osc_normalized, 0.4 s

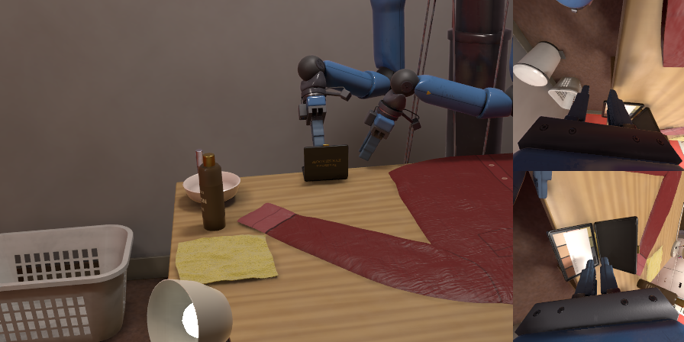R 449 -209 83, 47 40 -79, 60 51 62, 13. L 322 -138 32, 23 -41 -88, 87 50 0, 34. Camera 2006 816 741, -73 -58 -36, -61 79 -6

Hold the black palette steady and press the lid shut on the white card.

[0.233, 0.110, 0.186, 0.008, -0.010, 0.049, 0.72, 0.000, 0.000, 0.000, 0.000, 0.000, 0.000, 0.27]
